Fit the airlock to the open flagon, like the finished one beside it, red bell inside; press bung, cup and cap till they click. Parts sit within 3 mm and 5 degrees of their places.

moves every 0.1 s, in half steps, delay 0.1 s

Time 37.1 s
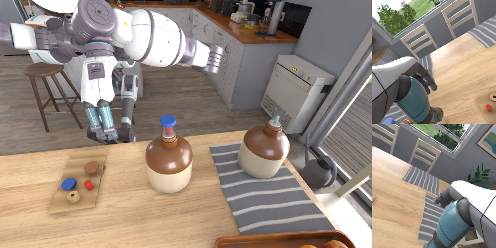C540 R327548365500600500493500400119t521486652i530630654m506630655e233537437 L448582341500600500471500596043t521474653i530410654m506410654e525568431

L412582485498498501500
L423594487498498501500
L436604488e468536464
L447608490500498500500e478536474
L462608494e483538482
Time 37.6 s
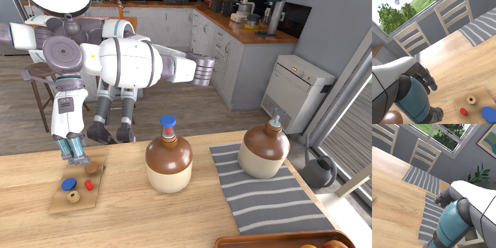C540 R327548364500600500493500400119t521486652i530630654m506630655e233537437 L427607336500600500469500595043t521474653i530410654m506410654e516575420

L473604496e492542491
L487594499e497540499
L492580498e498532501
L497560499
L498548501
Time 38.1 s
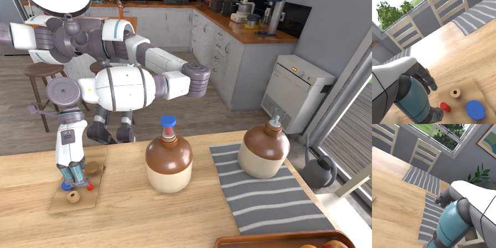C540 R327548364500600500493500400119t521486652i530630654m506630655e233537437 L423628335500600500468500595043t521474653i530410654m506410654e515584419

L500526500
L500510500
hold
hold
L501510502t500497500i500502500m500502500
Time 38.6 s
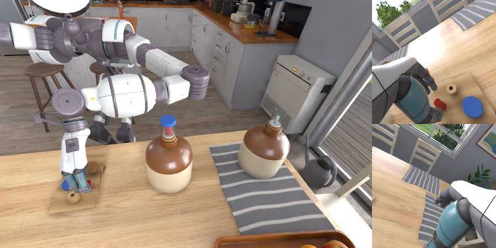C540 R327548365500600500493500400119t521486652i530630654m506630655e233537437 L423632336500600500468500595043t521474653i530410654m506410654e515586419

L501520502t500495500i500504500m500504500
L503524501
L502520499t500496500i500504500m500504500
L500516500t500497500i500504500m500504500
L498512501t500497500
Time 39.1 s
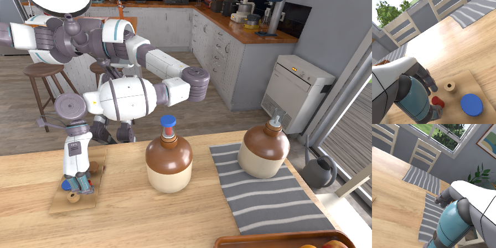C540 R327548365500600500493500400119t521486652i530630654m506630655e233537437 L423637336500600500468500595032t521468653i530416654m506416654e515588419

L500506500t500497500i500504500m500504500
Lt500496500i500504500
Lm500504500
Lt500496500i500504500m500504500
Lt500496500i500504500
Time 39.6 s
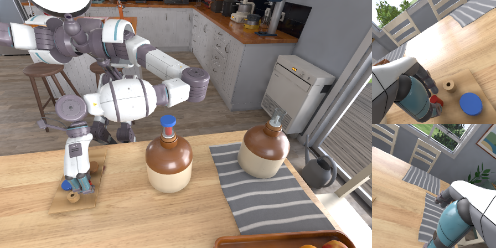C540 R327548365500600500493500400119t521486652i530630654m506630655e233537437 L423638336500600500468500595021t522463653i530421654m506421654e515588420

Lt500496500i500504500m500504500
Lt500496500i500504500
L500498500t500501500i500499500m500504501
L500486500m500504501
L503468501m500504500e503482501
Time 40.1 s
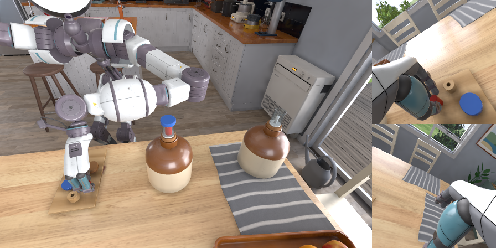C540 R327549365500600500493500400119t521486652i530630654m506630655e232537437 L423637336500600500469500595016t522461653i530423654m506427655e515588419

L509446496m500506500e507472503
L520428491m500506500e508466504
L539418483t500497500i500501500m500500499e516466513
L557412478501502502500t500492498i500503499m500499498e523464523
L576416473t500491498i500504499m500500499e529468531
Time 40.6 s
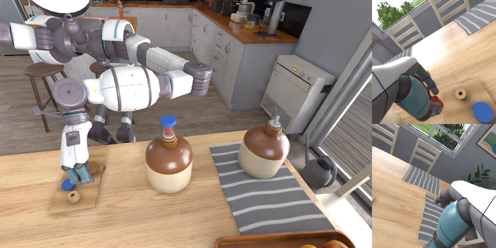C540 R326549364500600500493500400119t521486652i530630654m506630655e232537437 L432618332500600500469500595013t522460653i530424654m506429654e518580422

L587422472500502500500i500504499m500503499e533470538
L596430474500502500500t500495499e533474541
L600436476500502500500t500494498m501504498e536476546
L604440478500502500500t500493498i500504499
L605446484499504498500t500492498
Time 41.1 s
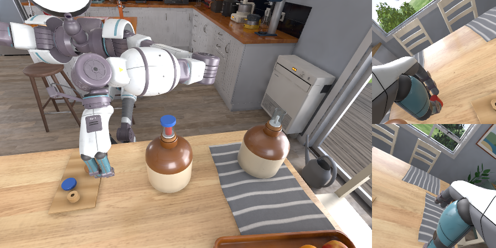C540 R327549365500600500493500400119t521486652i530630654m506630655e232537438 L454602327500600501471499596012t522459653i530425654m506429654e526574432

L609448486i500504499
L611452490498502501500
L612454494498502501500e529488550
L613456498500504500500e526488545
L613458503e525486548
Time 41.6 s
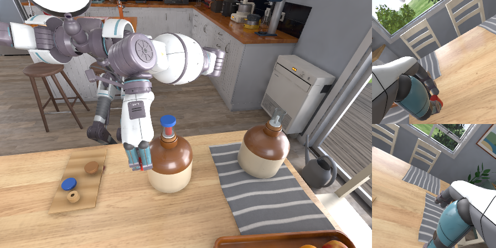C540 R327548365500600500493500400119t521486652i530630654m506630655e232537438 L482590325499600500473500596012t522459653i530425654m506429654e533571444

L614464507499502498500
L615460509497502499500
L615466516500502500500
L614464519500504500500
L612466523
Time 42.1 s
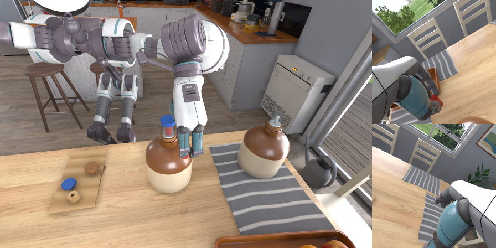C540 R327548365500600500493500400119t521486652i530630654m506630655e232537438 L511581329499600500476500597012t522459653i530425654m506429654e538570455

L613468527499502498500
L612468533500502500500
L612470537500502500500
L610472541500502500500
L608474545501502497500
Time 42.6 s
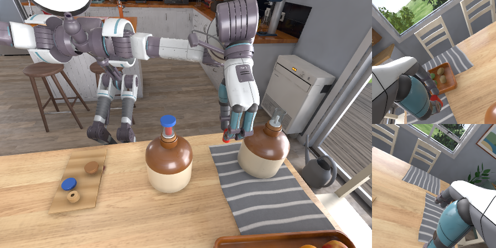C540 R327548365500600500493500400119t521486652i530630654m506630655e232537438 L539573338499600500478500598012t522459653i530425654m506429654e542570465

L606476549501502497500
L606478553500502500500
L605480559500502500500
L602482564
L597486565
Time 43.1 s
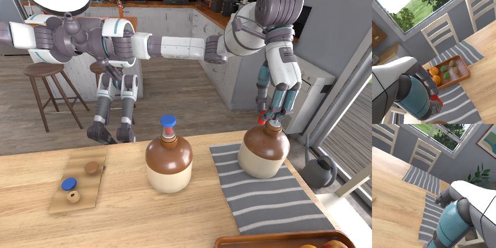C540 R327548365500600500493500400119t521486652i530630654m506630655e232537438 L565568352500600500480500598012t522459653i530425654m506429654e545569475

L587490564500502500500
L578496561
L563504554
L549510544
L530518530t500495499i500503499m500503499e504510524
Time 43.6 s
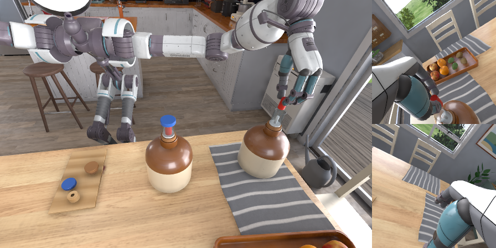C540 R327548365500600500493500400119t521486652i530630654m506630655e232537438 L583568368499600500481500598012t522459653i530425654m506429654e546569484

L516522516
L504518507
L500506500
hold
hold
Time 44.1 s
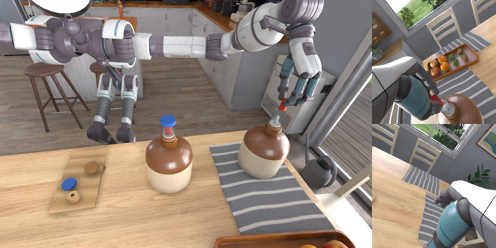C540 R327548365500600500493500400119t521486652i530630654m506630655e233537437 L585571369500600500481500598012t522460653i530425654m506429654e547571487

L501502502495500506500
L502508503489500512500
L505522504
L502532503496500505500
L500536500
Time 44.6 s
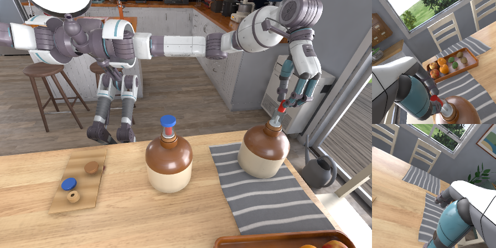C540 R327548365500600500493500400119t521486652i530630654m506630655e233537437 L585575370494600495481504598012t522460653i530425654m506429654e547571491

L500528500
L499516498
hold
hold
Lt500493498m500503499
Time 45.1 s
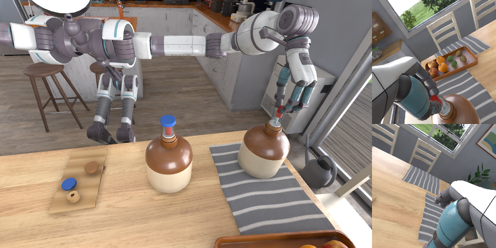C540 R327548365500600500493500400119t521486652i530630654m506630655e233537437 L585578369494600495481504598012t522460653i530425654m506429654e547571493

Lt500492498i499504499
Lt500496499i500502500m500502500
L500504500t500501500i501500500m501500500
Li500499500m500499500
Lt500501500
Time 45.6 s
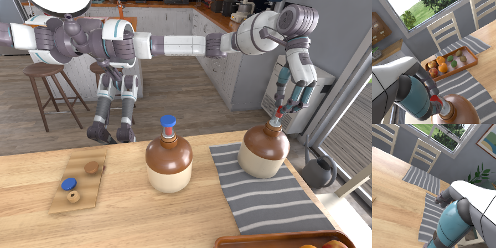C540 R327548365500600500493500400119t521486652i530630654m506630655e233537437 L585578369494600495481504598014t522461653i530424654m506429654e547571494

L500504500i500499500m500498500
Lt500501500i500498500
Lt500505500i500495500m500493501
Lt500509500i500491500m500484501
L499492498t500511500i500488500m500478501
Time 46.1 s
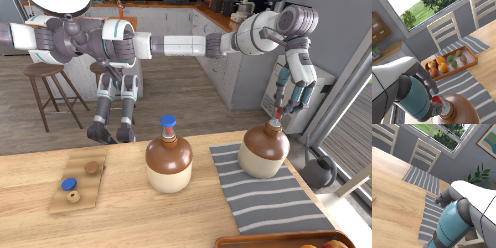C540 R327548365500600500493500400119t521486652i530630654m506630655e233537437 L585578370494600495481504598030t522468653i530416654m506419654e547571494

L494472499t499510500i500488500m500476500
L475458495t499510500i500488500m500487500
L446456491500502500500t500510500i500489500m500494500
L416466487500504500500t500509500i500491501m500497501
L395474484500506500500i500495500
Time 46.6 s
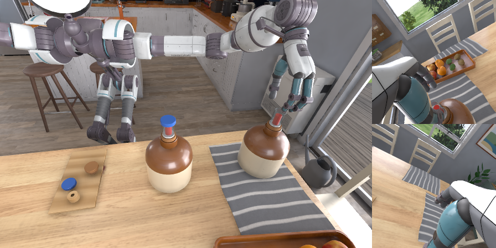C540 R327548365500600500493500400119t521486652i530630654m506630655e233537437 L575570368494600495482504598062t521482653i530400655m506400654e547571491

L385482484502508499500i500499500m500499500
L382486483502508499500i500501500
L384490482500508500500
L384494482500508500500
L381496482500510500500
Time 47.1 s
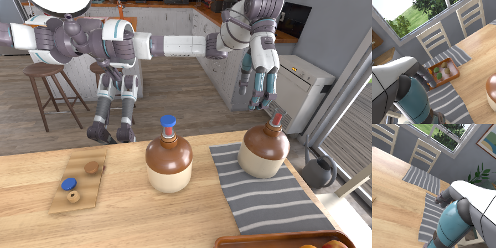C540 R327548365500600500493500400119t521486652i530630654m506630655e233537437 L547567363495600495488504599065t521485653i530399655m506400654e547570489

L381498482501510502500
L381500482501510502500
L384502482503510501500
L381502482502510499500
Re500502500 L383504481500510500500e490498453
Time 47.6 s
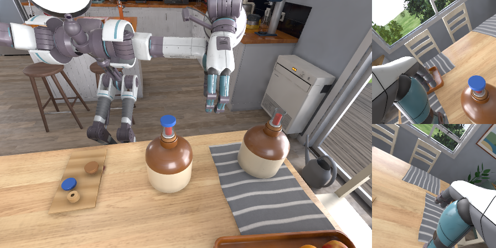C540 R327548365500600500493500400119t521486652i530630654m506630655e233537437 L517567358496600497497503600065t521485653i530399655m506400654e546571480

L383508481500512500500
L381508482500512500500
L379514483502512499500
L384514482502510499500
L384516482502512499500
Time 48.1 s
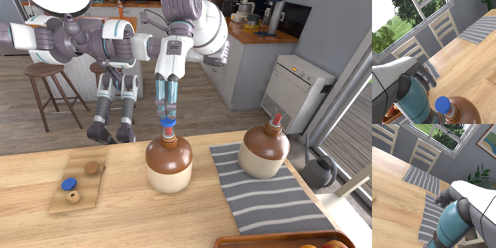C540 R327548365500600500493500400119t521486652i530630654m506630655e233537437 L488569353497600498506502600065t521485653i530399655m506400654e542572466

L384520482500512500500e477500434
L384524482500512500500e476496439
L385526484500510500500e473502436
L387528483500510500500e467506430
L388536484502510499500e462508427
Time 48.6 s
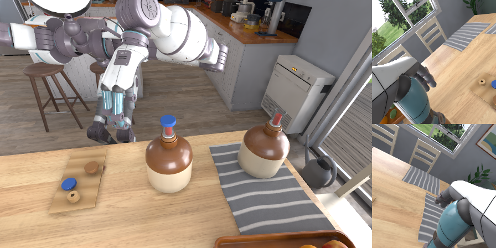C540 R327549365500600500493500400119t521486652i530630654m506630655e233538437 L459575348498600499516502599065t521485653i530399655m506400654e536572449

L388536482500510500500
L391546485502510499500
L395552484500510500500
L397556483500510500500e458516439
L401564485500510500500
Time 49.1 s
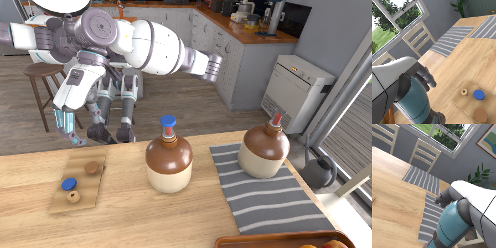C540 R327549365500600500493500400119t521486652i530630654m506630655e233537437 L432587343499600500524501597065t521485653i530399655m506399654e526576432

L406570486500508500500
L416580490500508500500
L423588490500508500500
L436598491500506500500e471536471
L446604491500506500500e477538480
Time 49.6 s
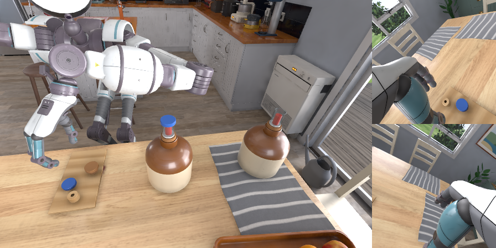C540 R327548364500600500493500400119t521486652i530630654m506630655e233537437 L410610340500600500531500595065t521485653i530399655m506399654e516584420

L458604495e486544490
L469604497e489546495
L482594498e493540500
L490580500e499532506
L496566501
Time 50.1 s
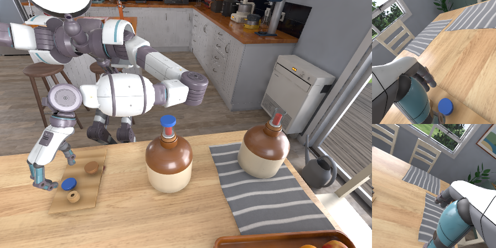C540 R327548364500600500493500400119t521486652i530630654m506630655e233537437 L404631339500600501532499595065t521485653i530399655m506399654e513593418

L498552501
L500536500
hold
hold
hold
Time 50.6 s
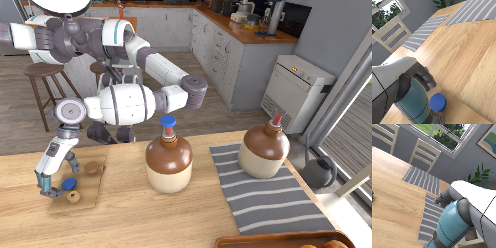C540 R327548365500600500493500400119t521486652i530630654m506630655e233537437 L404639339500600500532500595065t521485653i530399655m506399654e513597419

hold
L500510500t500498500i500502500m500502500
L500518500t500495500i500505500m500505500
L500522500t500492500i500508500m500508500
L500518500t500490500i500510500m500510500
L500514500t500489500i500511500m500511500
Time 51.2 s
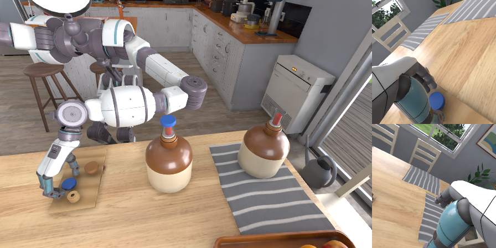C540 R327549365500600500493500400119t521486652i530630654m506630655e233537437 L404643339500600500532500595046t521475653i530409655m506410654e513599420

L500510500t500491500i500506500m500505500
Lt500497500i500505500m500504500
Lt500499499i500503499m500501499
Lt501496499i500505499m500502499
Lt501494498
L500506500t501493499i500506499m500503500
L500504500
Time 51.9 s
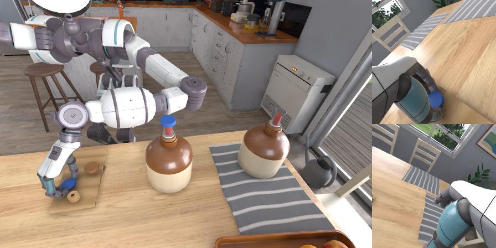C540 R327548365500600500493500400119t521486652i530630654m506630655e233537437 L404643339500600500532500595039t522472653i530413655m506413654e513599420

L500490500t500494499
L501474502
L503448501e500472493
L506428501500498500500e503464493
L513406501500496500500e504458495
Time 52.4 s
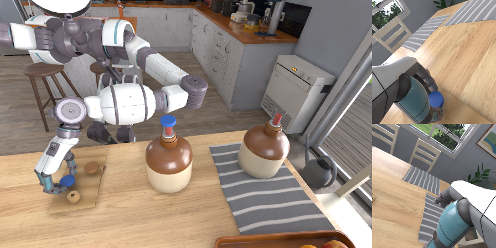C540 R327549364500600500493500400119t521486652i530630654m506630655e233537437 L404635339500600500532500595039t521473653i530414655m506414655e513595419

L521396503500494500500e506456498
L532388505500494500500e513450505
L542392508502494499500e516452509
L553394507502492499500e521454517
L563402508502492499500e527458525
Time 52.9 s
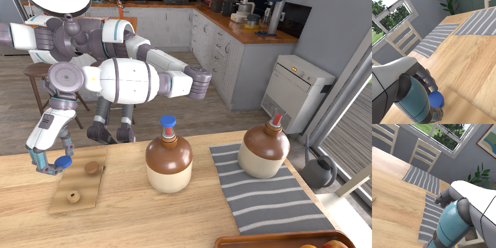C540 R327549365500600500493500400119t521486652i530630654m506630655e233538437 L413608341500600500526500596039t521473653i530414655m506414655e517584421

L574406510500492500500e535460537
L583414511500492500500e535464541
L588422513500490500500
L594430514502490499500
L598436513502490499500
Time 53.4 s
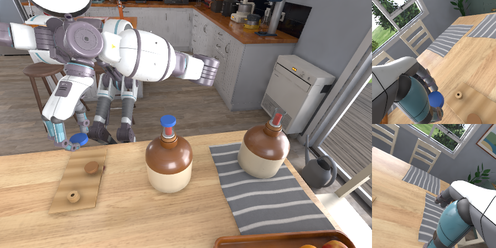C540 R327548365500600500493500400119t521486652i530630654m506630655e233537437 L433587344499600500519500598039t521473653i530414655m506414655e526575432

L604440514502490499500
L605446516500490500500e537478562
L608450516500490500500
L609456515500490500500
L611464517502490499500
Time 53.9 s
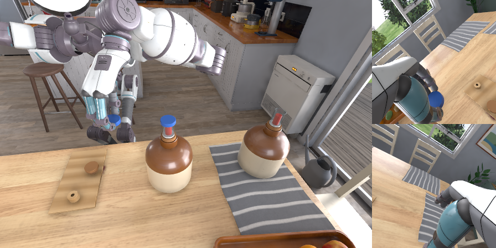C540 R327548365500600500493500400119t521486652i530630654m506630655e232537438 L460574348499600500510500599039t521473653i530414655m506414655e535571447

L611466514501488497500
L612468516501488497500
L615470516500490500500
L616472518500490500500
L618476517500490500500
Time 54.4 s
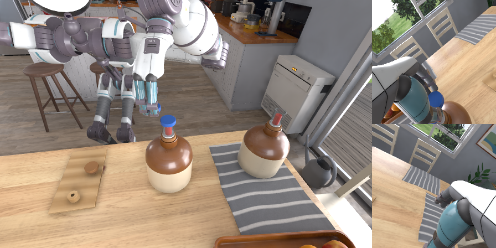C540 R327548365500600500493500400119t521486652i530630654m506630655e232537438 L488566353499600500501500600039t521473653i530414655m506414655e541571462

L615480516502488499500
L615482516502490499500
L615482516499490498500
L618486517499490498500
L619488518499490498500
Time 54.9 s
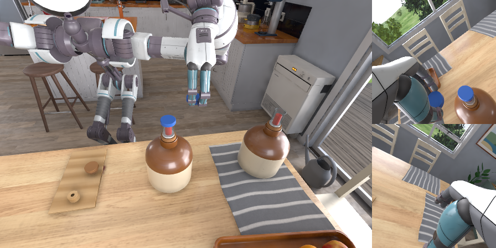C540 R327549365500600500493500400119t521486652i530630654m506630655e232537438 L517561358499600500492500600039t521473653i530414655m506414655e544570474

L619492518500490500500
L618494517499492498500
L618498517501492497500
L617500515501492497500
L618504517500492500500
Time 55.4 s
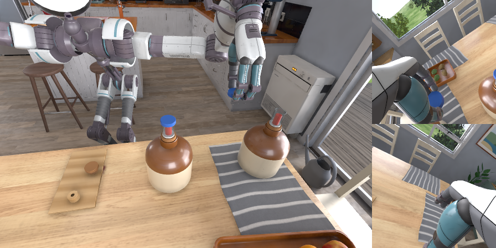C540 R327548365500600500493500400119t521486652i530630654m506630655e232537438 L547560363499600500485500599039t521473653i530414655m506414655e546570481

L618508517499494498500
L616512518499494498500
L611520517
L599528515
L586536512e502508506
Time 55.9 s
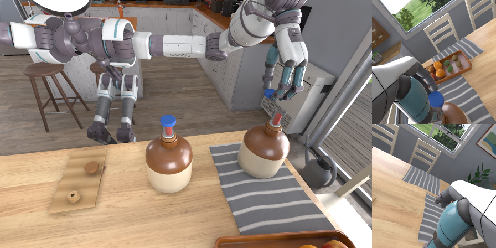C540 R327548365500600500493500400119t521486652i530630654m506630655e232537438 L577565368499600500481500598039t521473653i530414655m506414655e546569485

L563544511
L541548506
L518542502
L506534501
L500520500
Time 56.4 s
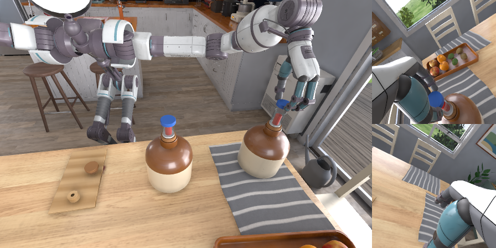C540 R327548365500600500493500400119t521486652i530630654m506630655e233537437 L584574369500600500481500598039t521473653i530414655m506414655e547570489

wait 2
L500500500
hold
L500502500
L500508500t502493499i499504499m500503498
L500512500
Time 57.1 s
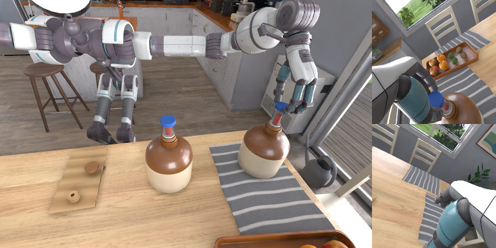C540 R327548365500600500493500400119t521486652i530630654m506630655e233537437 L584576369500600500481500598039t521473653i530414655m506414655e547570490

L498512501
L498510501
L500512500
L500512500
L500512500t499493499m500502500
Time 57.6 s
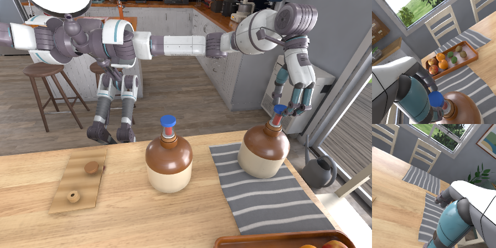C540 R327548365500600500493500400119t521486652i530630654m506630655e233537437 L584579369500600500481500598038t522473653i530414654m506415653e547570492

L500510500
hold
L500500500
hold
hold
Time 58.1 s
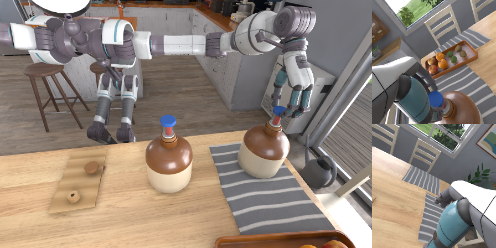C540 R327549365500600500493500400119t521486652i530630654m506630655e233537437 L584580369500600500481500598039t521473653i530413654m506414654e547570492

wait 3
L502502499t500495499i500503499m500502499
L502504499t500498500i500501500m500501500
Lt500501500i500499500m500499500
hold
Lt500501500i500499500m500499500
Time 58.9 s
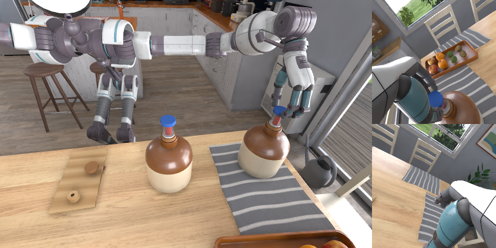C540 R327548365500600500493500400119t521486652i530630654m506630655e233537437 L584580369500600500481500598041t521474653i530412655m505413654e547570492

L500500500t500501500i500499500m500499500
L500492500t500503500i500497500m500497500
L500484500t500505500i500494500m500493500
L499480503t500504500
L498482508t500502500
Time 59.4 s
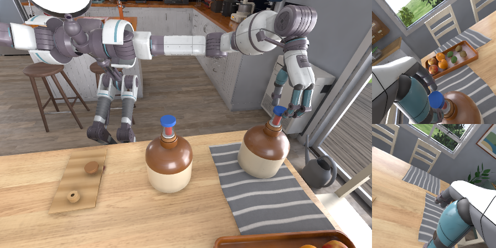C540 R327548365500600500493500400119t521486652i530630654m506630655e233537437 L584578369500600500481500598052t521479653i530407655m505407654e547570491

L499486520
L499492534
L499500542
L500504539
L499508523
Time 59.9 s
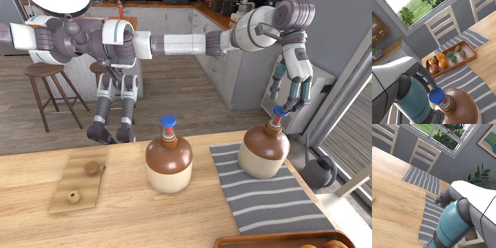C540 R327548365500600500493500400119t521486652i530630654m506630655e233537437 L584576376500600500481500598053t521479653i530406655m505406654e547568499

L500510510
L499516503
L501522502
L501526502
L500532500m501500501
